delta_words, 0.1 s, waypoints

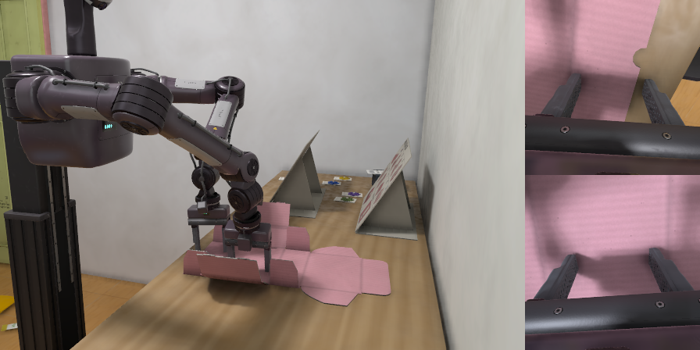R -24 486 1061, 5 96 26, 98 0 -20, 81. L -136 486 1171, 7 100 -2, -99 7 13, 70. Base. Camera 503, 0 23 97, 100 -2 0

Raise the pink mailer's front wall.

R left 3 down 13 tipaway 0 open 1 L right 7 down 4 near 2 tipaway 0 B500500500
